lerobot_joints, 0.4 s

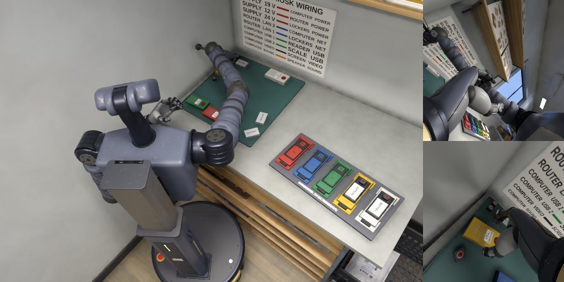R joints 76 12 -69 44 36 -73 61, 768 -180 54, -1 -1 -100, 88 -47 0, 68, tips 15 5 125, 24 88 125, 7 88 125, -10 40 66, -22 39 59. L joints -7 12 -22 137 110 -45 19, 268 -23 281, -52 -77 38, -85 41 -34, 52, tips 15 -14 124, 21 -80 125, 4 -80 125, -12 -81 122, -27 -83 109. Torso joints 618. Base. Camera -494 -379 1154, 57 17 -80, 9 -99 -15
{"right_j1.pos": 76.0, "right_j2.pos": 12.1, "right_j3.pos": -69.2, "right_j4.pos": 43.6, "right_j5.pos": 35.8, "right_j6.pos": -72.7, "right_j7.pos": 61.1, "right_grip.pos": 71, "right_thumb_x.pos": 15.1, "right_thumb_y.pos": 5.1, "right_thumb_z.pos": 124.6, "right_index_x.pos": 23.7, "right_index_y.pos": 88.3, "right_index_z.pos": 125.1, "right_middle_x.pos": 6.6, "right_middle_y.pos": 88.4, "right_middle_z.pos": 125.2, "right_ring_x.pos": -9.7, "right_ring_y.pos": 39.9, "right_ring_z.pos": 65.8, "right_little_x.pos": -21.7, "right_little_y.pos": 38.8, "right_little_z.pos": 59.4, "left_j1.pos": -6.7, "left_j2.pos": 11.9, "left_j3.pos": -21.6, "left_j4.pos": 136.8, "left_j5.pos": 110.3, "left_j6.pos": -45.3, "left_j7.pos": 18.7, "left_grip.pos": 54, "left_thumb_x.pos": 15.1, "left_thumb_y.pos": -13.5, "left_thumb_z.pos": 124.1, "left_index_x.pos": 21.0, "left_index_y.pos": -80.5, "left_index_z.pos": 125.4, "left_middle_x.pos": 4.0, "left_middle_y.pos": -80.3, "left_middle_z.pos": 125.1, "left_ring_x.pos": -12.5, "left_ring_y.pos": -80.8, "left_ring_z.pos": 121.6, "left_little_x.pos": -27.4, "left_little_y.pos": -82.7, "left_little_z.pos": 109.1, "t1.pos": 618.5, "forward.pos": 0.0, "left.pos": 0.0, "turn_left.pos": 0.0}

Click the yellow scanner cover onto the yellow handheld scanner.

{"right_j1.pos": 75.7, "right_j2.pos": 12.4, "right_j3.pos": -69.3, "right_j4.pos": 44.0, "right_j5.pos": 35.5, "right_j6.pos": -72.3, "right_j7.pos": 61.6, "right_grip.pos": 72, "right_thumb_x.pos": 15.2, "right_thumb_y.pos": 5.2, "right_thumb_z.pos": 124.7, "right_index_x.pos": 23.7, "right_index_y.pos": 87.8, "right_index_z.pos": 125.0, "right_middle_x.pos": 6.5, "right_middle_y.pos": 87.9, "right_middle_z.pos": 125.2, "right_ring_x.pos": -9.7, "right_ring_y.pos": 39.9, "right_ring_z.pos": 65.9, "right_little_x.pos": -21.5, "right_little_y.pos": 38.8, "right_little_z.pos": 59.4, "left_j1.pos": -6.7, "left_j2.pos": 12.0, "left_j3.pos": -21.6, "left_j4.pos": 136.8, "left_j5.pos": 110.3, "left_j6.pos": -45.3, "left_j7.pos": 18.7, "left_grip.pos": 54, "left_thumb_x.pos": 15.2, "left_thumb_y.pos": -12.8, "left_thumb_z.pos": 124.0, "left_index_x.pos": 21.0, "left_index_y.pos": -80.4, "left_index_z.pos": 125.0, "left_middle_x.pos": 4.0, "left_middle_y.pos": -80.2, "left_middle_z.pos": 124.8, "left_ring_x.pos": -12.5, "left_ring_y.pos": -80.5, "left_ring_z.pos": 121.6, "left_little_x.pos": -28.0, "left_little_y.pos": -83.5, "left_little_z.pos": 109.7, "t1.pos": 618.4, "forward.pos": 0.0, "left.pos": 0.0, "turn_left.pos": 0.0}
